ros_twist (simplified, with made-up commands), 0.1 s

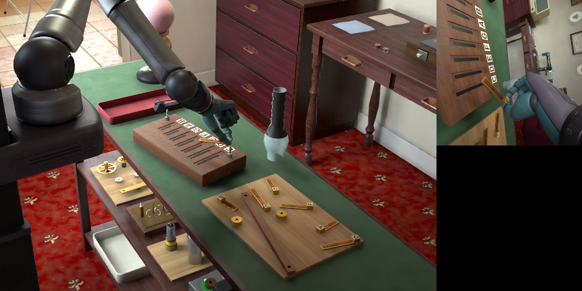R 525 0 117, 30 -39 -87, 78 62 -1, 3, tips 16 34 123, 16 59 125, 7 45 63, -10 43 56, -22 42 51. Base. Camera -311 -1161 940, 49 71 -51, 83 -56 2

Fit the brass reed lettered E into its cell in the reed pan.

twist: {linear: {x: 0.003, y: 0.109, z: -0.009}, angular: {x: 0.03, y: 0.05, z: 0.99}}
gripper: {position: 0.000}
thumb: {thumb_x: 0.000, thumb_y: 0.000, thumb_z: 0.000}
index: {index_x: 0.000, index_y: 0.000, index_z: 0.000}
middle: {middle_x: 0.000, middle_y: 0.000, middle_z: 0.000}
ring: {ring_x: 0.000, ring_y: 0.000, ring_z: 0.000}
little: {little_x: 0.000, little_y: 0.000, little_z: 0.000}
cmd_vel: {linear: {x: 0.000, y: 0.000}, angular: {z: 0.00}}
